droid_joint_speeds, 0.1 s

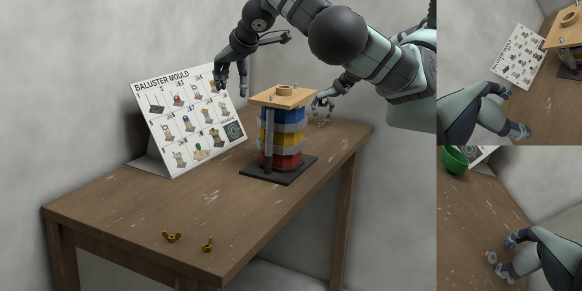R joints 126 80 23 96 19 6 -78, 476 -472 54, 4 1 -100, 100 0 4, 38, tips 12 14 105, 20 64 106, 5 65 105, -8 34 56. L joints 157 70 51 122 67 -12 -56, 438 288 322, 1 0 -100, -94 35 -1, 66, tips 13 0 105, 20 -78 106, 5 -78 106, -9 -34 55. Torso joints 751. Base. Camera -103 1221 598, 49 -79 -36, -85 -53 0

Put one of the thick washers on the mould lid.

[-0.36, -0.21, -0.03, -0.11, -0.38, -0.01, 0.13, 0.53, 0.000, 0.000, 0.000, 0.000, 0.000, 0.000, 0.000, 0.000, 0.000, 0.000, 0.000, 0.000, -0.01, -0.01, 0.00, 0.00, -0.01, 0.00, 0.00, 0.18, 0.000, 0.000, 0.000, 0.000, 0.000, 0.000, 0.000, 0.000, 0.000, 0.000, 0.000, 0.000, 0.000, 0.000, 0.000, 0.00]
